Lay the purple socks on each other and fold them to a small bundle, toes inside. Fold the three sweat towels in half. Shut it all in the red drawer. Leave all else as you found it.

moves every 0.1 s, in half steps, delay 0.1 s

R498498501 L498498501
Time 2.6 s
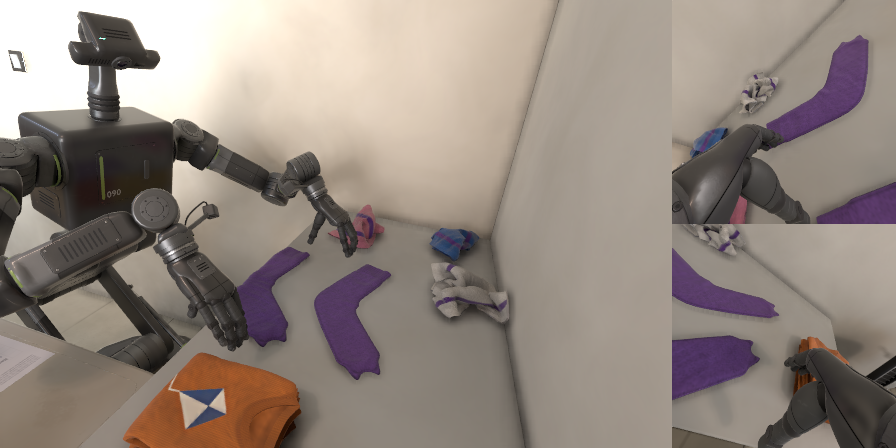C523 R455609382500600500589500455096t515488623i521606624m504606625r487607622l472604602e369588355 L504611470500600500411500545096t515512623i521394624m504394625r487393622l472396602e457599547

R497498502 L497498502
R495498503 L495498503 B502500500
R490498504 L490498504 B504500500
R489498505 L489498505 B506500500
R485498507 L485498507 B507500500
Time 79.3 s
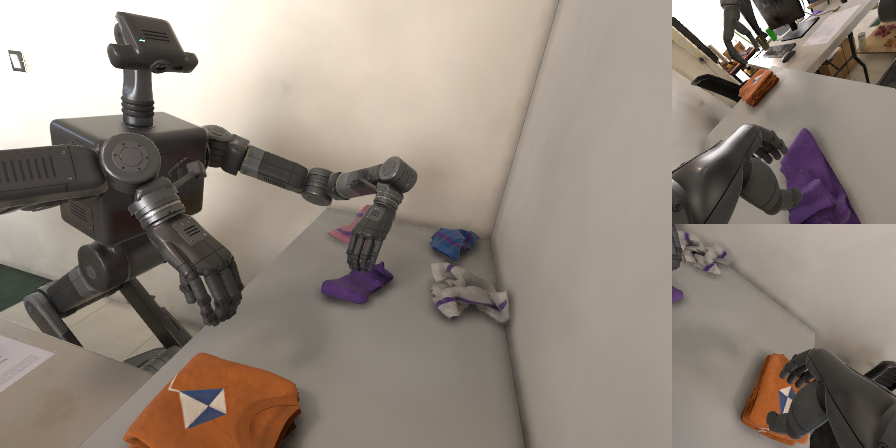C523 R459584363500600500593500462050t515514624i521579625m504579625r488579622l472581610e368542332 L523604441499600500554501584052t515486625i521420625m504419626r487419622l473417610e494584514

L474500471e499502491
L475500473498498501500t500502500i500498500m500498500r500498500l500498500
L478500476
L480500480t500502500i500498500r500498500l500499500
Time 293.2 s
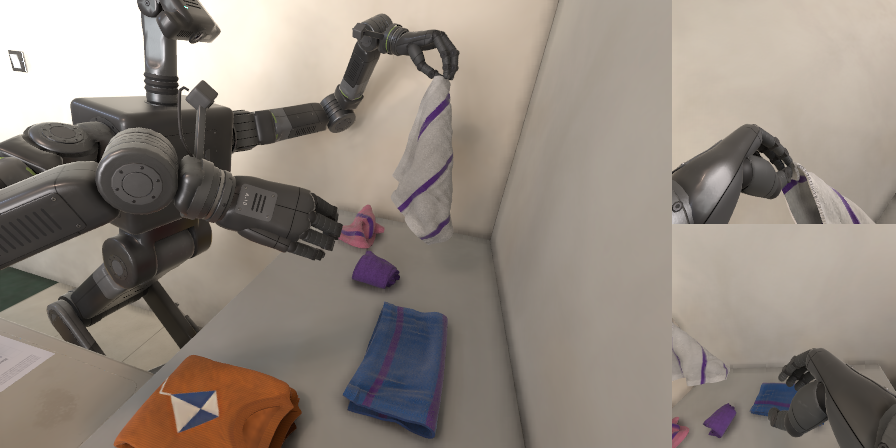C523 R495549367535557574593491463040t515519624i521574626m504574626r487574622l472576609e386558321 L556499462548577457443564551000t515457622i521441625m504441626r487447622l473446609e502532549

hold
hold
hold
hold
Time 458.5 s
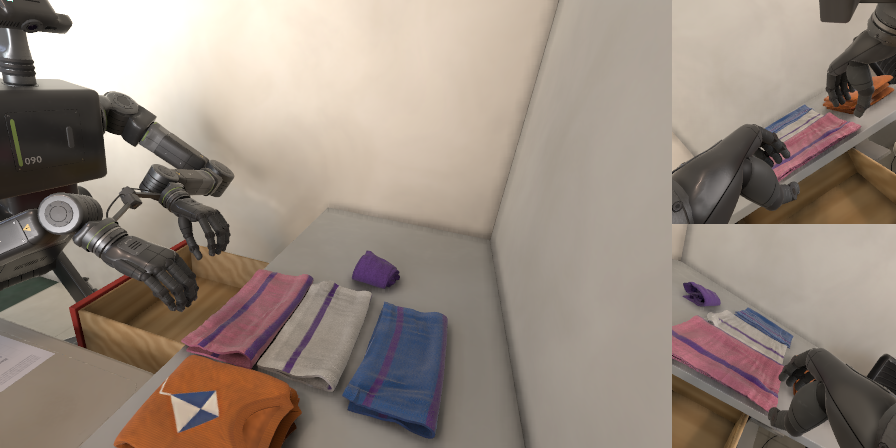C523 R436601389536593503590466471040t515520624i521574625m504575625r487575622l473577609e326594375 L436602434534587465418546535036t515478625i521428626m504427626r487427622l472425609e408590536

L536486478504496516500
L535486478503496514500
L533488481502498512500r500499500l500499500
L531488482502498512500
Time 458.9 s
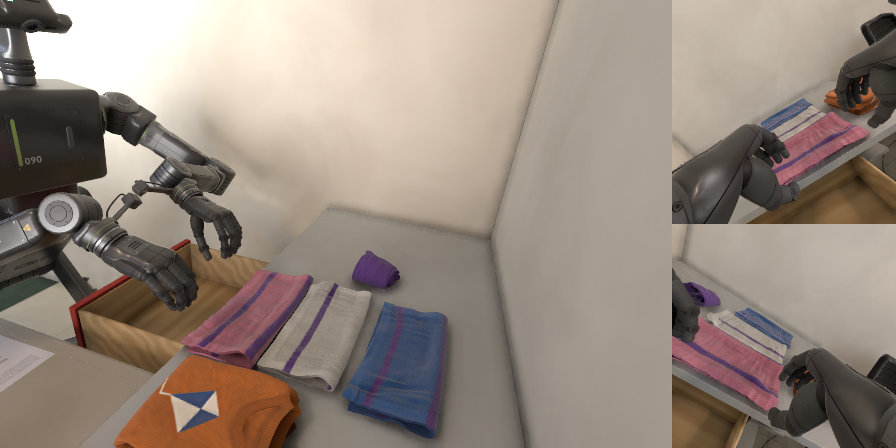C523 R436601389536593503590466471040t515520624i521574625m504575625r487575622l473577609e326594375 L443600429525591468413536534036t515479625i521427626m504427626r487427622l472425609e410587530

L528490485502498512500e512478476
L526490484502498510500
L523492487503498507500
L514494492502498506500
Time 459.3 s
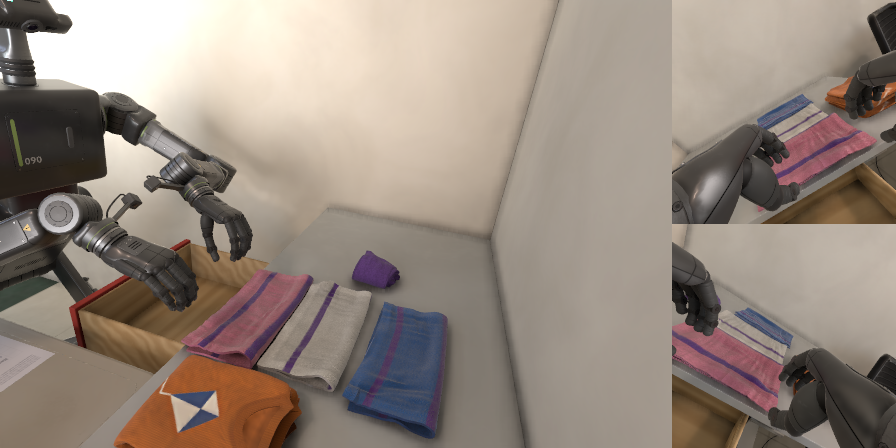C523 R436601389536593503590466471040t515520624i521574625m504575625r487575622l473577609e326594375 L448599426519593470410529534037t515479625i521427626m504427626r487426622l473424609e412583525

L504496499
hold
hold
B503500501
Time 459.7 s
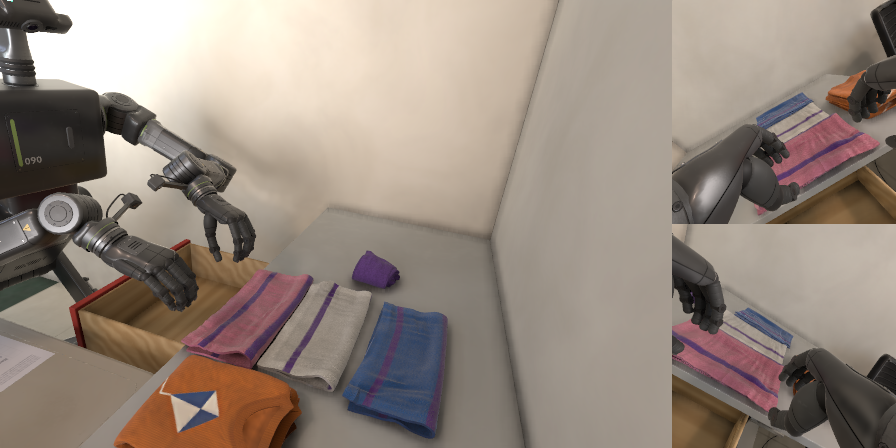C523 R436601389536593503590466471040t515520624i521574625m504575625r487575622l473577609e326594375 L449599426518594470410528533037t515479625i521427626m504427626r487426622l473424609e413583525

B512501503
B524503505
B535505508
B544506511
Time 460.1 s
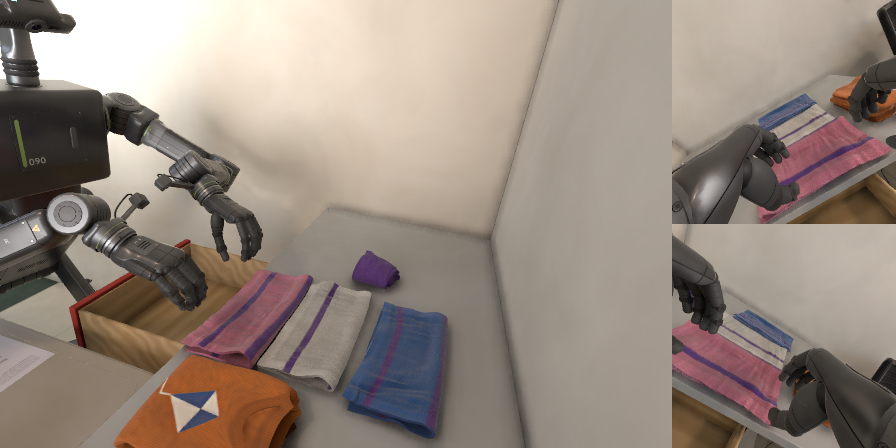C523 R445601388537593503590466473040t515520624i521574625m504575625r487575622l473577609e336594372 L457598425519594471409528532037t515479625i521427626m504427626r487426622l473424609e421583523

B550507512
B553507512
B553507512
B550506512
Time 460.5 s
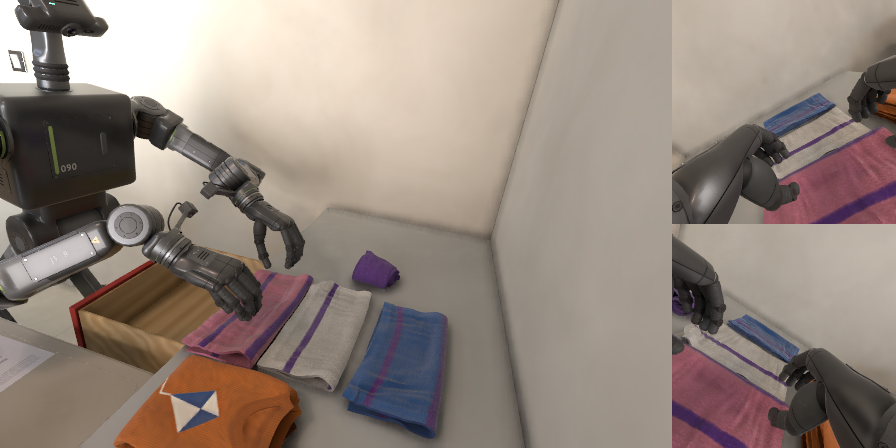C523 R472602385536593505591466476040t515520624i521574625m504575625r487575622l473577609e362594366 L483599423519594471408527529037t515479625i521427626m504427626r487426622l473424609e441583520

B543505511
B533504508
B522503505
B510501502
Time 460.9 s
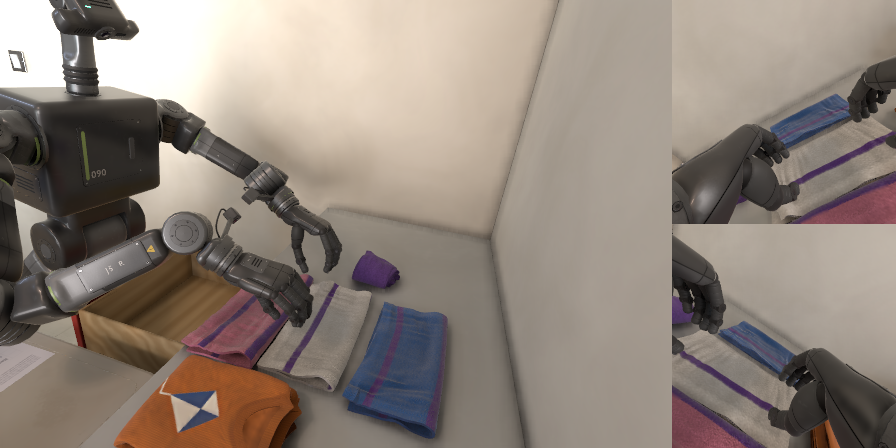C523 R489602385536593506592466479040t515520624i521574625m504575625r487575622l473577609e380594362 L499599422520594472407527526037t515479625i521427626m504427626r487426622l473424609e455583519

hold
hold
hold
hold
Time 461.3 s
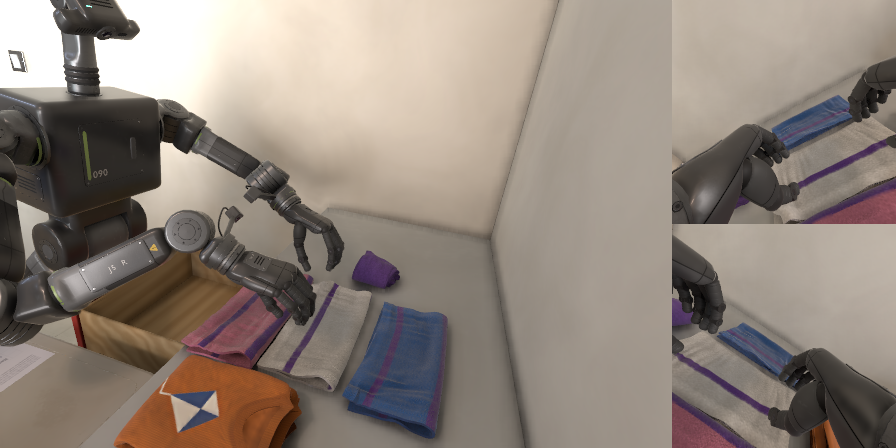C523 R488601385536593506592466479040t515520624i521574625m504575625r487575622l473577609e380594362 L498598422520594472408528526037t515479625i521427626m504427626r487426622l473424609e455583518

hold
hold
hold
hold
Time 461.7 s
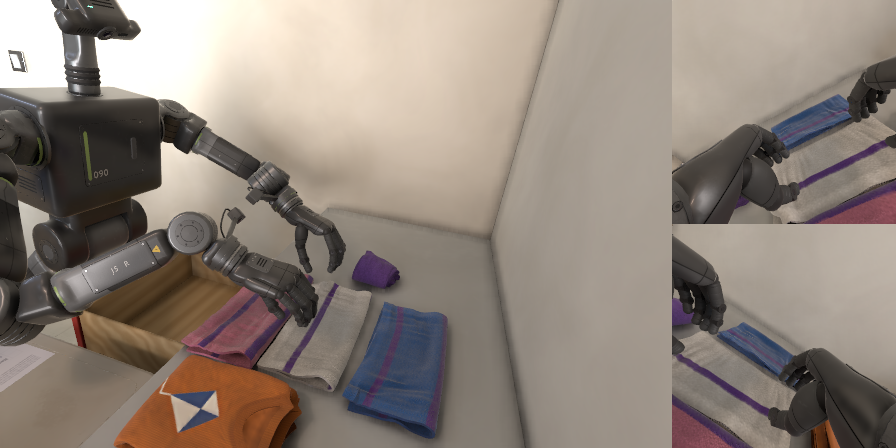C523 R489601385536593506592466479040t515520624i521574625m504575625r487575622l473577609e380594362 L499599422520594472407528526037t515479625i521427626m504427626r487426622l473424609e455583518

hold
hold
R517500495502502506500 L520502498501500504500
R536502489505502511500i500499500m500499500 L543508496505500509500
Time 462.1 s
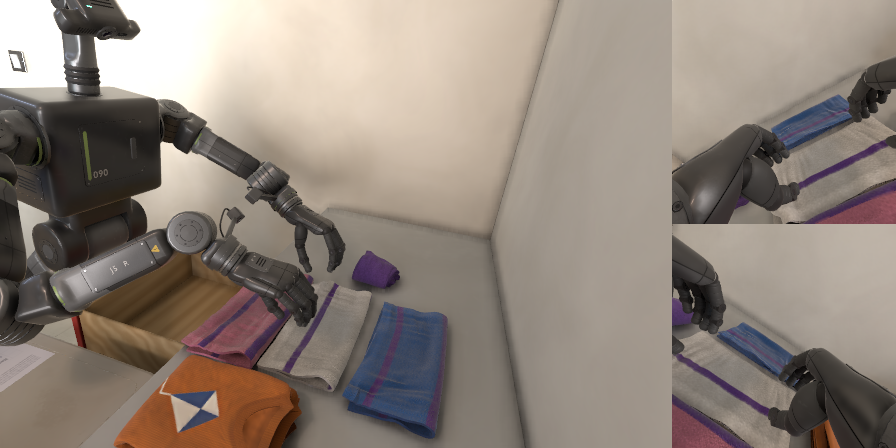C523 R490602384535594506592467478040t515520624i521574625m504575625r487575622l473577609e382594362 L500599422519594472407527526037t515479625i521427626m504427626r487426622l473424609e455583518

R552506485507504517500 L561514495506502513500
R558512483508504519500r500499500l500499500 L567520493508502514500
R559514483509506522500 L567522493509502516500
R556518484509506522500t500501500 L562524492509502516500
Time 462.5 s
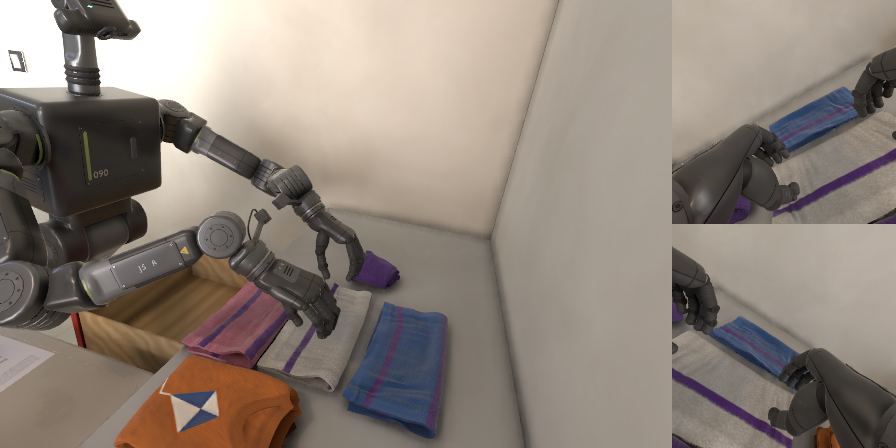C523 R501604381522597511595481474039t515520624i521574625m504574625r487574622l473576609e393587367 L513603421509597477405516528037t515479625i521427626m504427626r487426622l473424609e457578511

R548520486509506522500 L552526493507502517500
R536524489508504521500 L540530493506500515500
R527526492505502515500 L529530493505500511500
R519528494503502510500 L521530494505500509500
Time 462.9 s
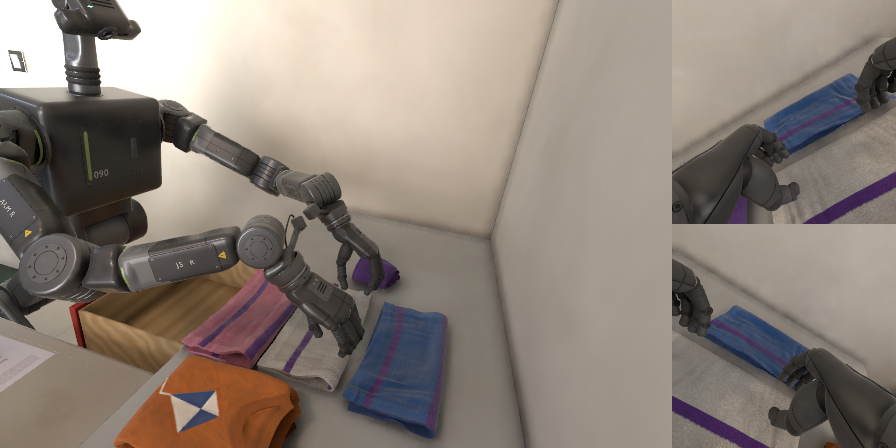C523 R509610379508598516596497471038t515520624i521574625m504574625r487574622l473576609e404578374 L522610419498598482405504530037t515479625i521427626m504427626r487426622l473424609e457574503

R511528495 L512526497502500506500
R506522498501500504500 L506522498501500504500
R502512499 L502512499
L498504501
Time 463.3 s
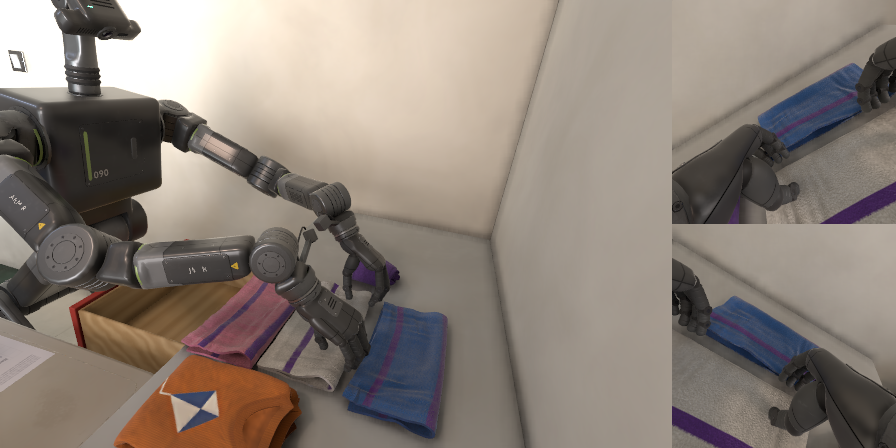C523 R511614378505598517596500471038t515520624i521574625m504574625r487574622l473576609e407576377 L524615418495598483405500530037t515479625i521427626m504427626r487426622l473424609e457574499

R496500501
R496498501
hold
hold
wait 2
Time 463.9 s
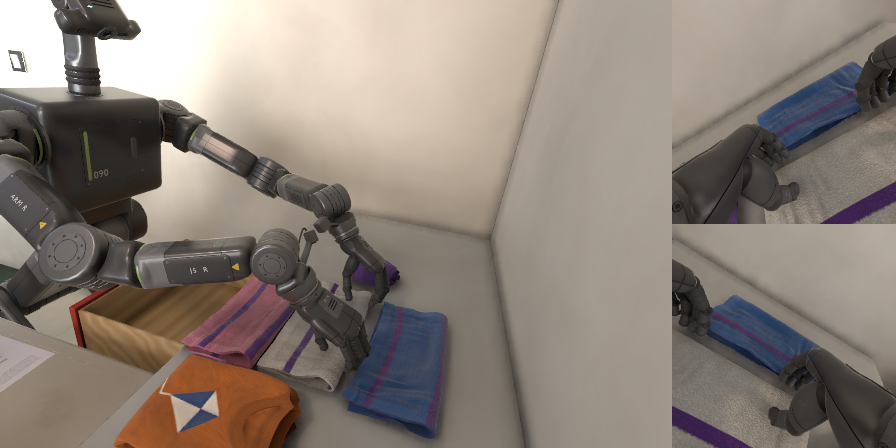C523 R511615378505598517596500471038t515520624i521574625m504574625r487574622l473576609e407577377 L523615419495598483405500530037t515479625i521427626m504427626r487426622l473424609e457574499

hold
L498498501t500501500m500499500
R498502501 L500502500
R498506501 L500506500
R498510501 L499510502
R498510501 L499510502
R498510501 L499510502500498500500
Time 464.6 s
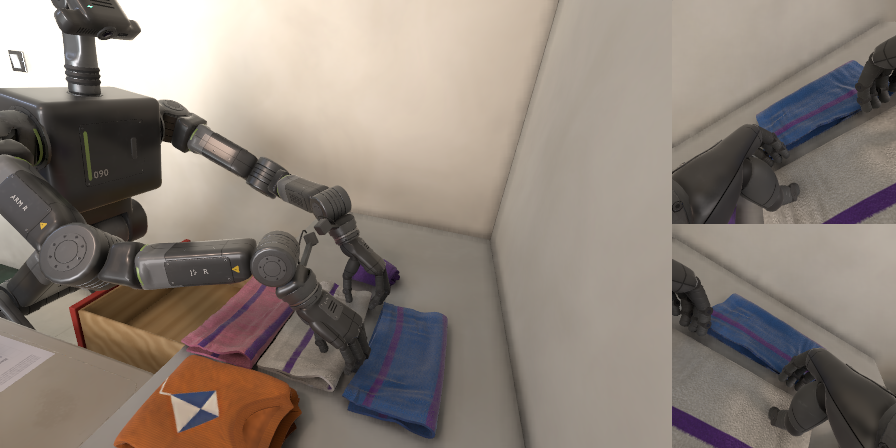C523 R511616378505598517596500471038t515520624i521574625m504574625r487574622l473576609e407577378 L524617419495598483405500530038t515480625i521427626m504426626r487426622l473424609e456575499

R498510501 L500508500
R498510501 L498508501i500499500l500499500
R496510501 L498508501
R496508501 L498510501
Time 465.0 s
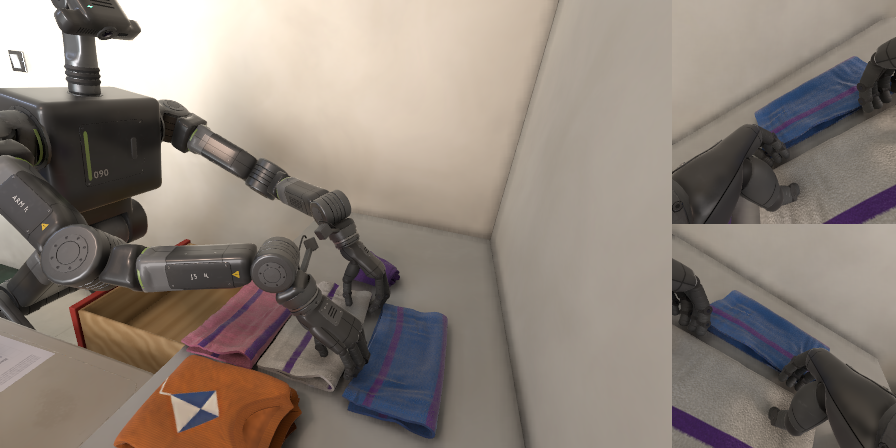C523 R511619378505598517596500471038t515520624i521574625m504574625r487574622l473576609e406578378 L524619419495599484404500529038t515480625i521427626m504426626r487426622l473424609e456576498

R498510501 L500510500
R498510501t500499500 L500510500
R498496501 L498496501
hold
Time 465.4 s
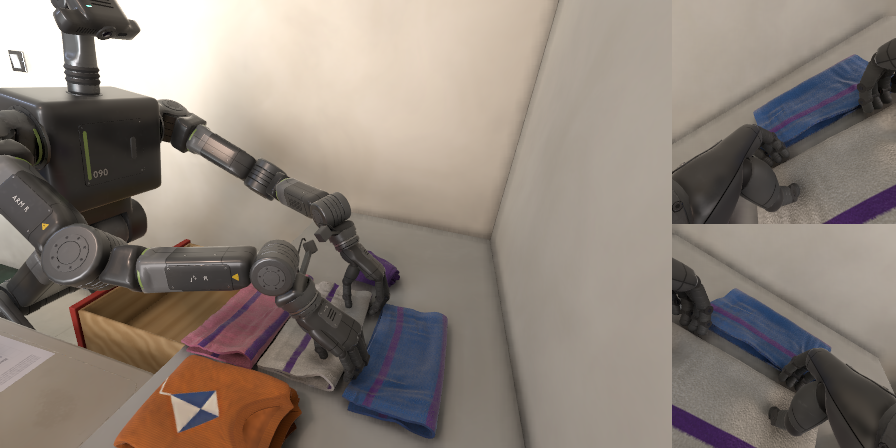C523 R511620378505598517596500471038t515521624i521574625m504574625r487574622l473576609e407578379 L524620419495598483404500529039t515480625i521426626m504426626r487426622l473424609e456576497

L498498501
Lt500500499
Rt500499500 Lt500500499
hold
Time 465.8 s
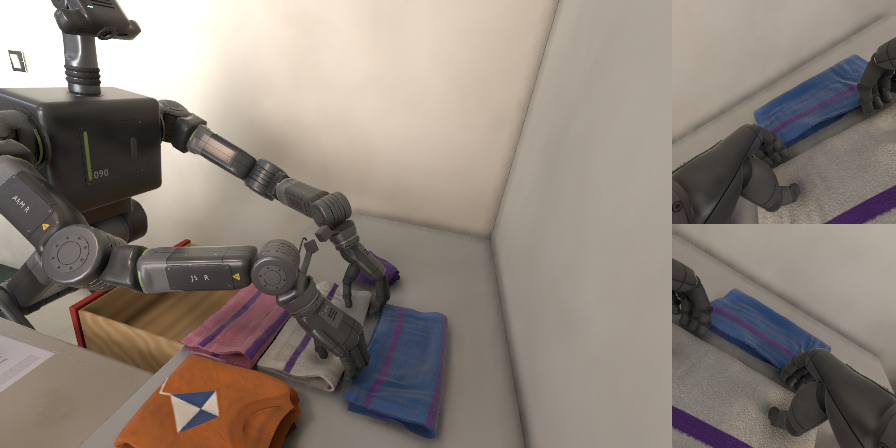C523 R511619378505598517596500471038t515520624i521574625m504574625r487574622l473576609e407578378 L524620419495598484404500529039t515480624i521426626m504426626r487426622l473424609e456576498

L498500501
R499502502
L498502501
R499502502t499499500
R499504502 L498504499
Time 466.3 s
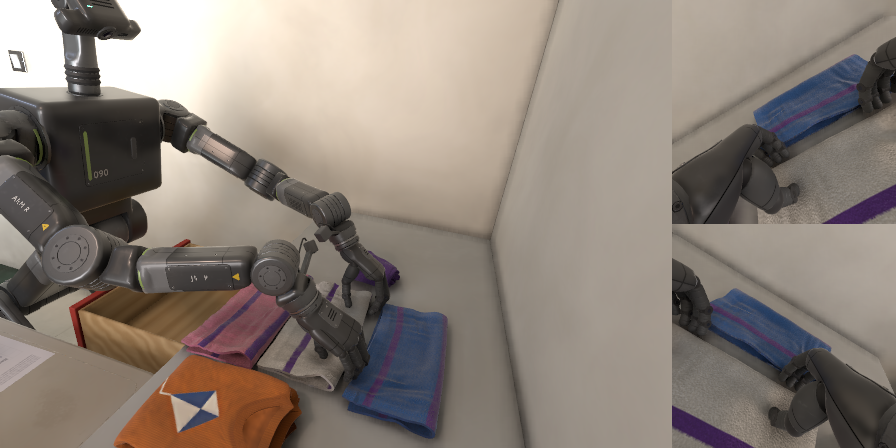C523 R511620378505598517596500471039t515520624i521574625m504574625r487574622l473576609e407578379 L524620419495598483404500529039t515480624i521426626m504426626r487426622l473424609e456576498

Lt500500501
hold
Rt500499501 L498504501
R498504501t501501500i500499500r500496500l500496500 Li500502499m500501499r500503500l500504500
Rt501508499i500496499m500498499r500494500l500494500 L498506501t501494499i500505499m500503499r500507500l500508500
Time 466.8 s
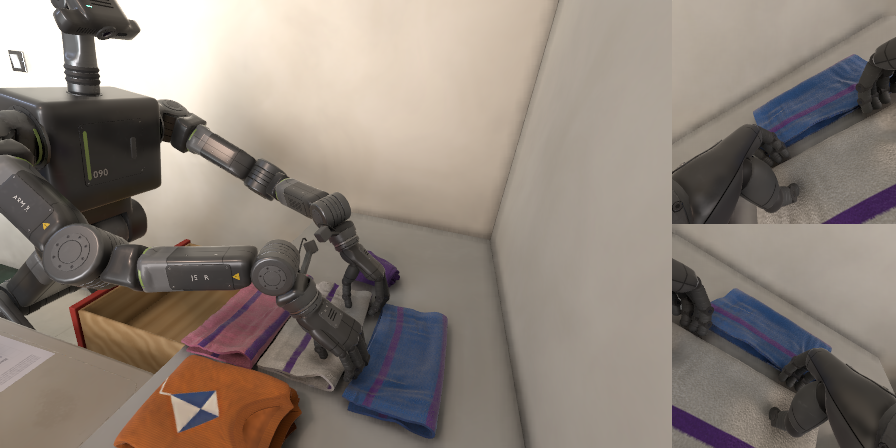C523 R511620378505598517596500471039t515520624i521573625m504574625r487574622l473576609e407578379 L524620418495598483404500529039t515480624i521426626m504426626r487426622l473424609e456576497

R497506503t501502500i500499500m500499500r500497500l500497500 Lt500498500i500502500m500502500r500502500l500502500
Rt501510498i500496499m500497499r500497500l500497500 Lt501492499i500503500m500502500r500504499l500504500
Rt501517496i500492499m500495499 Lt501484497i500507499m500503499
Rt502521495i500489498m500494499r500498500l500498500 Lt502479495i500510498m500505499r500504500l500504500
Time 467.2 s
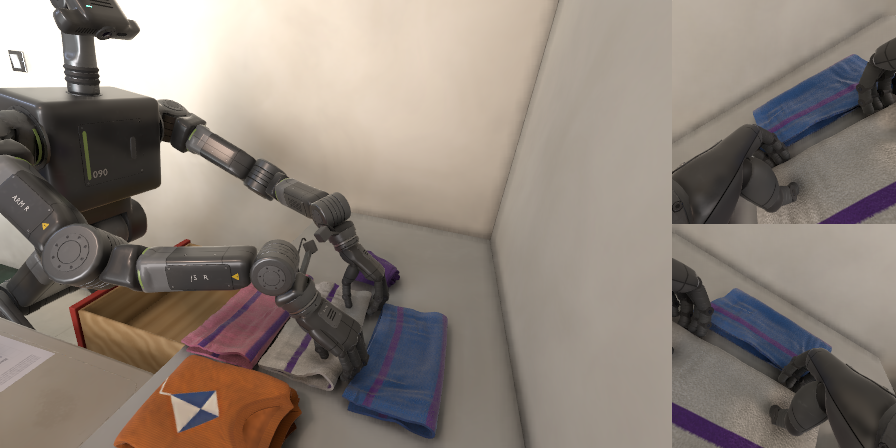C523 R511620378505598517596500471031t515525623i521570625m504572625r487569622l473571609e407578379 L524620418495598483404500529033t515477624i521430625m504429625r487431622l473429609e456576497

R500504500t501517495m500495499r500498500l500498500 Lt502480494i500510497m500506498r500503500l500503500
Rt501512497i500493499m500495500r500496500l500496500 Lt501488496i500507498m500505499r500504500l500504500
R498504501t499503500i500496500r500496500l500495500 Lt500498500i500503500m500503500r500504500l500504500
Rt499498501i500498500m500498500r500496500 L498502501t499503502i500501501m500501501
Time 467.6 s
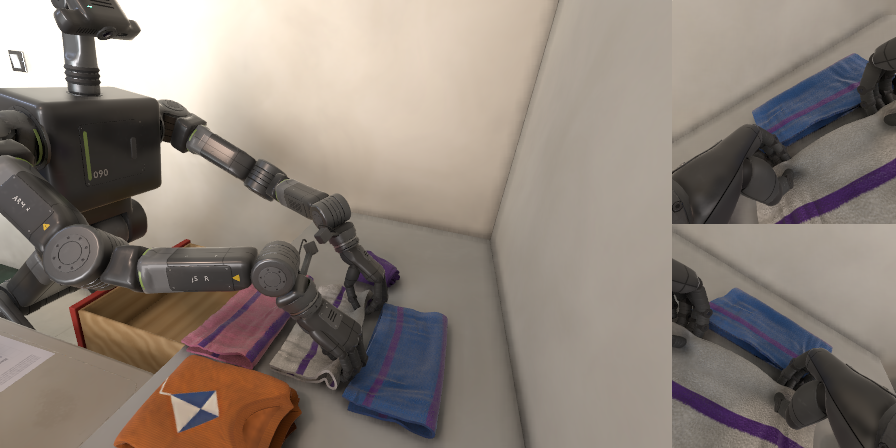C523 R511620378505598517596500471009t517541620i521563624m504565624r487566622l473568609e407578379 L524621418495598483404500529009t517461620i521438624m504435623r487435621l473433609e456576497

Rt499496502r500495500l500496500 Lt499505503i500500501r500503500l500502500
Rt498495502i499500500m500499500l500497500 L496504501t499505502r500503500l500502500
R496506501t498494503i500501501 Lt499506502l500503500
Rt498494502m500500501 Lr500502500
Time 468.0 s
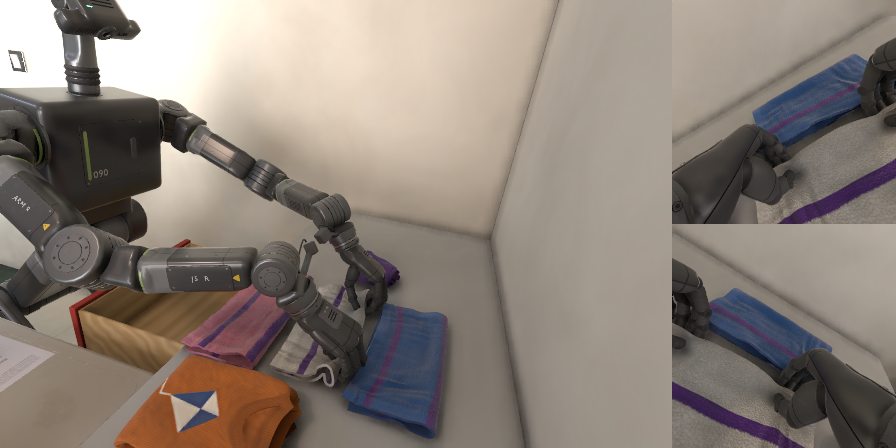C523 R511620378506598517596499471011t517538621i521563624m504564624r487561622l472563609e407578379 L524620418495598483404500529011t516462622i521437625m504435624r487439622l473437609e455576497

Rt498494502 Lt499506502r500501500l500501500
Rt498492502i500501500m500501500r500502500l500503500 L498508501t499507502i500499500r500497500l500497500
Rm500500501r500503500l500504500 Lt499505502m500499500r500498500l500498500
Rr500504500 L496506501t500498500i500503499m500501500r500501500l499500500
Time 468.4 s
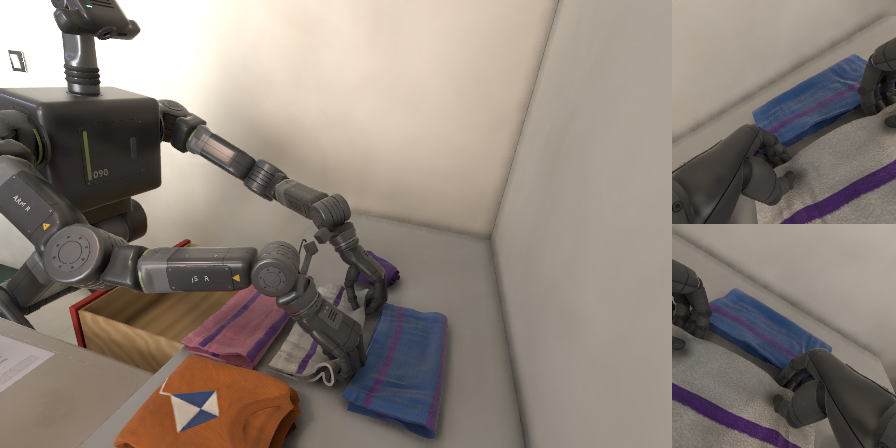C523 R511620378506598517596499471013t517537622i521564625m504565625r487562622l472565609e407578379 L524620418495598483404500529013t516464622i521436625m504435624r487438622l473436609e455576497

R496508501t498492502 L497506503t500492498i500507498m500503499r500502500l500502500
Rt498491502m500499500 Lt501489497i500509498m500504499
Rt499494502i500501500r500497500l500497500 Lt501487496i500509498m500504499l500501500
R496508501t499503499i500496499m500497499r500495500l500495500 Lt501487495m500504499r500501500l500501500
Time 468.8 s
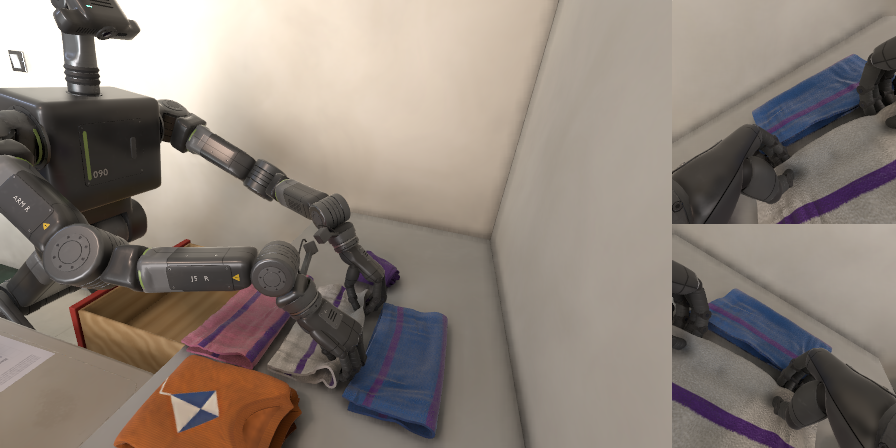C523 R511620378506598517596499471016t516534623i521565625m504564625r487564622l472566609e407578379 L524620418495598483404500529006t516460621i521440624m504438624r487440622l473438609e455576497

Rt500512496i500492498m500495498 Lt501487495i499510497m500504499r500502500l500502500
Rt501518494i499489497m500494498
R496506501 Lm500504499r500502500
Rr500498500 Lt501487495i500510497l500501500
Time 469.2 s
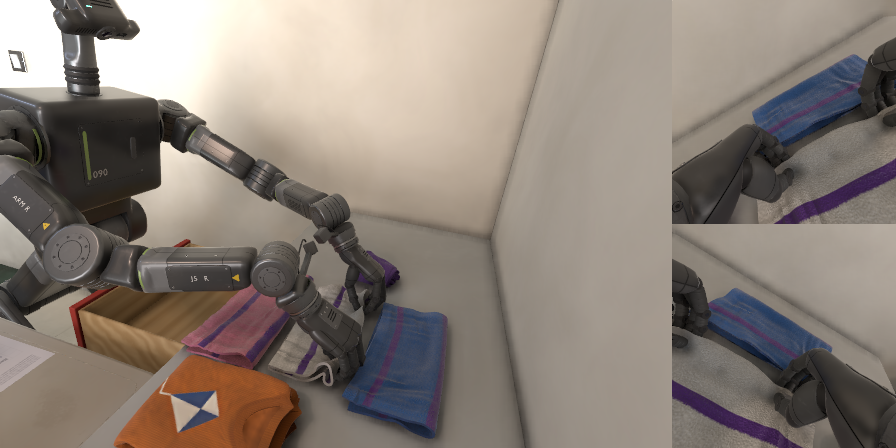C523 R511620378506598517596499471006t517540621i520561624m504561624r487560622l472561609e407578379 L524620418495598483404500529005t516459621i520440625m504439624r487442622l473440609e455576497

Rt500513495i500492497m501495498l500499500 L499508502
R498506501i500491497r500497500l500498500 Lt501486495i500511497r500501500l500501500
L499506502m501504499r500502500l500501500
Ll500502500
Rt500513495 Lt501485494i499512496
Lm500504499r500501500
hold
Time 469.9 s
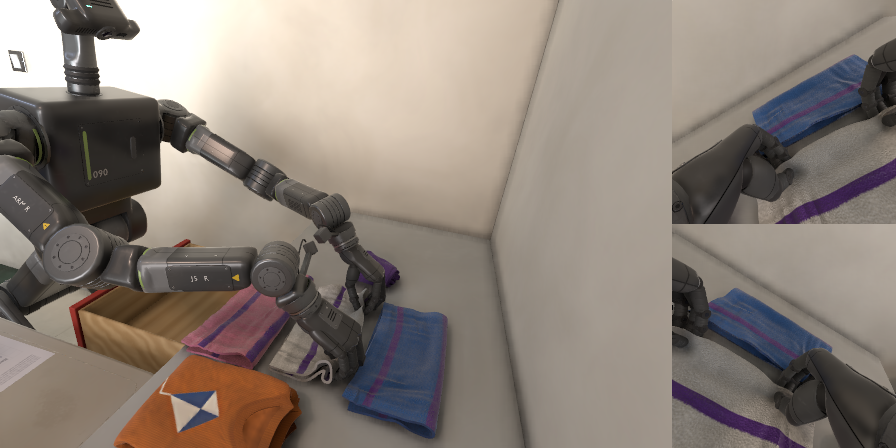C523 R511620378506598516596499471005t517541622i521560624m504561624r487558622l472559609e407578379 L524620418495598483404500529003t516459622i521440625m504441624r487444622l473442609e455576497

Ri500490497m500494498
Lr500501500
Lt501484494l500501500
Rr500499500l500499500
Rt500514494 Lm500504499
Li500513496r500501500
L499506502m500505498
R496498501 L497498503t501484493l499501500
R494486502500502500500 L495488504t501483493i499513495r500501499
R492474502499502498500 L493474504499500498500
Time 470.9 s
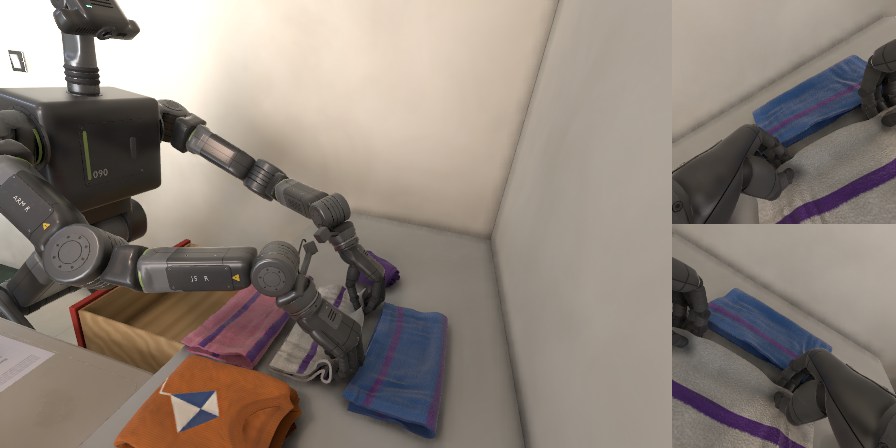C523 R511620378505598517596500471005t517541622i521561624m504561625r487557622l472558609e406578379 L524620418495598483404500529003t516459622i521441625m504442625r487445622l473444609e456576498

R492462502t500511496i499492498m500495499 L493462506
R490456503499500496500t499504499i499495499m500497499 L492456507499500496500m500505498r500501500
R492456502t499502499i499496499r500499500 L493456504
R492464500t499504499m501497499l500499500 L493464504
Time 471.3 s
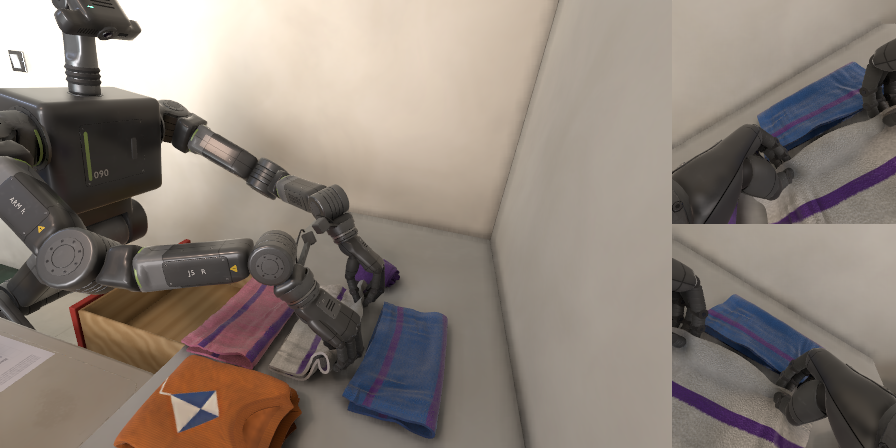C523 R510613378507598516595498470006t517540622i521560625m503560625r487557622l472558609e405578376 L523613419497598483404502529002t516459622i521441625m504442625r487446621l472444609e457575500

R496470499499500498500 L495470504499500498500i499514495
R496482501r500499500 L497482503l500501500
Ri500496499
hold
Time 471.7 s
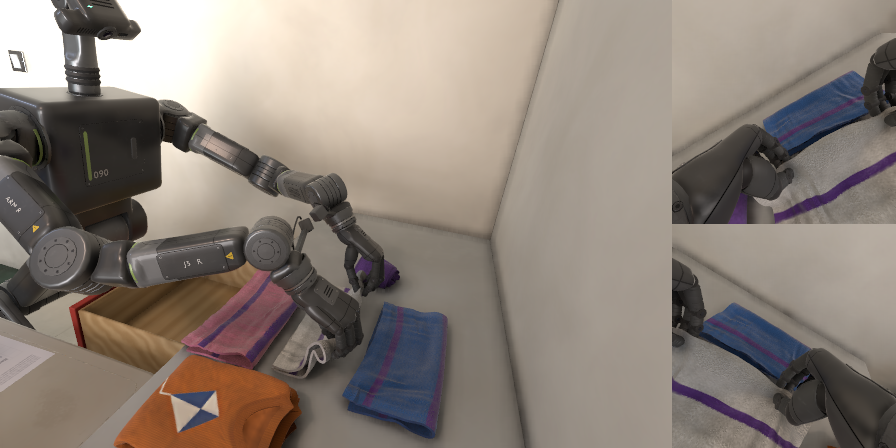C523 R509609378508598516595497470006t517539623i521560625m504560625r487556622l472558609e405578375 L522608419498598483404503529002t516459622i520441626m504442625r487446622l472445609e457574501

R498498501
hold
R498490501 L496492501
R498480501 L496482501
R496470501 L498472501
R496468501 L496468501
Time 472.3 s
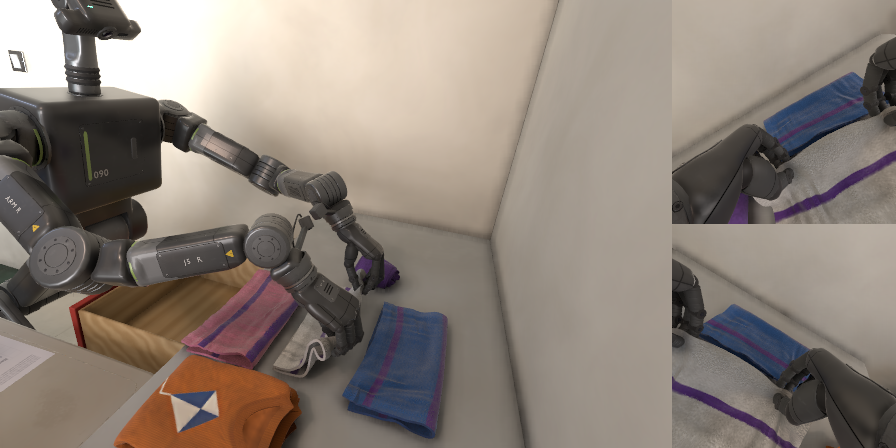C523 R509607378508598516595497470006t517539623i521560625m504560625r487556622l472557609e405577375 L522607419498598483404503529002t516459622i520441626m504442625r487446622l472445609e458573501

R496466501 L496466499
R495466504 L494464500
R495462504 L494464500500502500500
R493460504 L492462502
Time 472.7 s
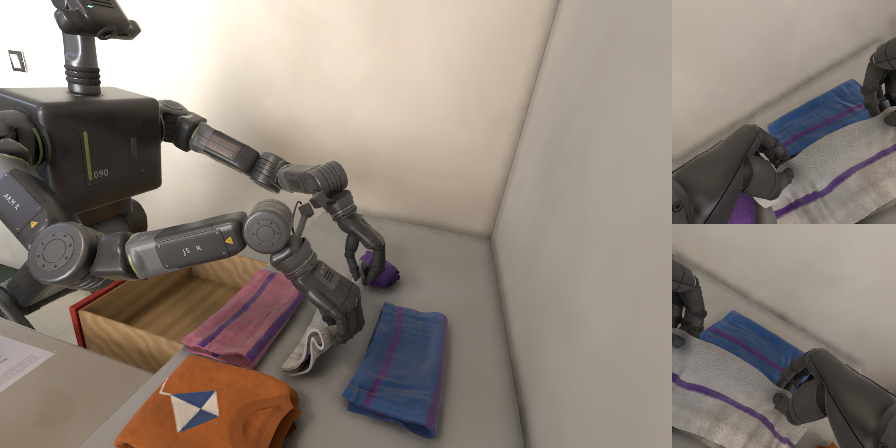C523 R509600379508598516595497470006t517539623i521560625m504560625r487556622l472557609e406574374 L522600419498598483404503529002t516459622i520441626m504442625r487446622l472445609e459570501

R492462502 L492462502
R491464505 L490462503
R491464505 L488464503
R489462505 L489464505e506482505
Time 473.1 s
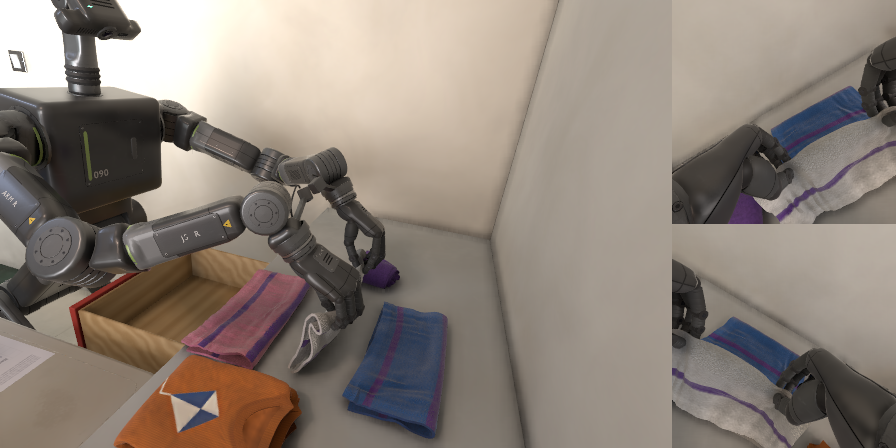C523 R508593379508598516595497470006t517539623i521560625m504560625r487556622l472557609e406572373 L520593419498598483405503530002t516459622i520441626m504442625r487446622l472445609e459568501

R487464506 L489466505e506482505
R487468506 L487468506
R486472508 L485472506
R486474508 L486474508
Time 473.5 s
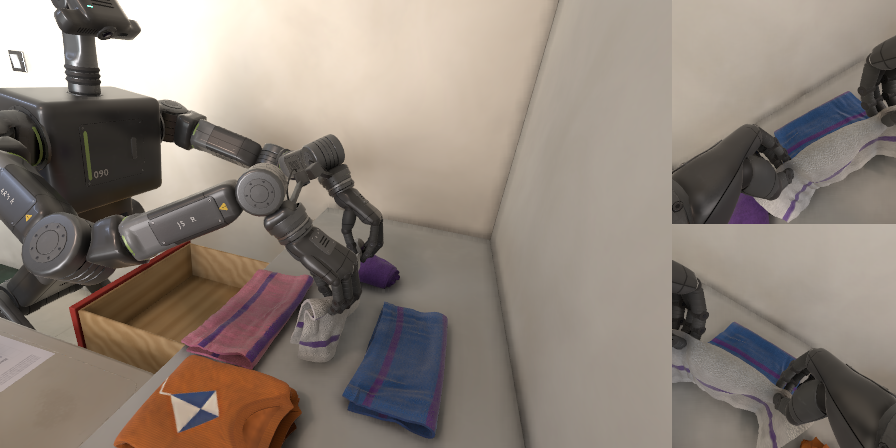C523 R506587380508598516595497470006t517539623i521560625m504560625r487556622l472557609e406570372 L518587420498598483405503530002t516459622i520441626m504442625r487446622l472445609e460565503

R483476511500498500500 L482476509
R475476514 L477476513
R468478518 L468476518
R463480521 L463478521
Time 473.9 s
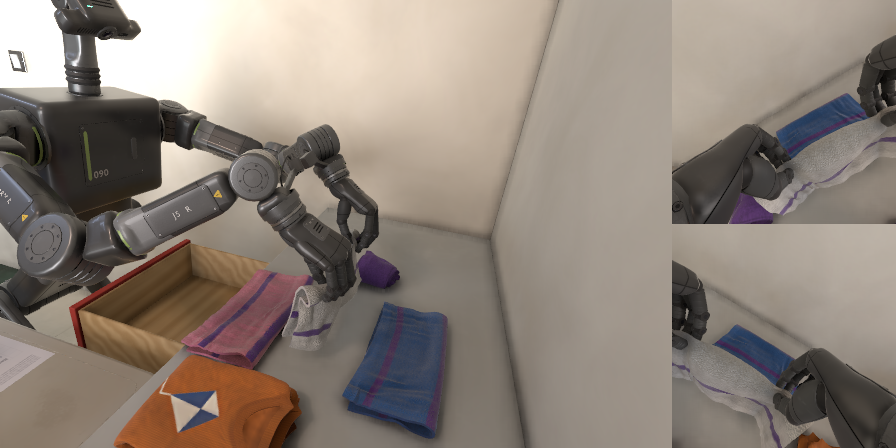C523 R502582382508598516596497471006t517539623i521560625m504560625r487556622l472557609e404571370 L515583422498598483405503530002t516459622i520441626m504442625r487446622l472445609e461565506

R457480525e485508484 L457480525
R454480528 L452482529
R450484529t499506498i500495499m500497499 L449486532
R447486532t499505499i500496499 L446488530
